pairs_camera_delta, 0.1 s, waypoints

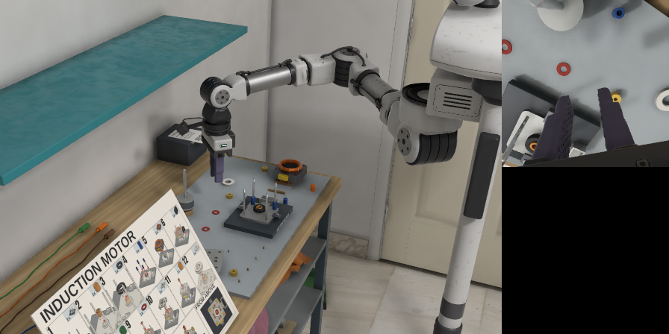R -88 20 1724, -2 89 45, -35 -43 84, 26. Base. Camera 1733, 2 -89 -46

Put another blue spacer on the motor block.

position x=-59 y=+13 z=+26 rotation rx=+0.7 ry=-15.1 rz=-6.9 | base forward=+0 left=+0 turn_left=+0.0
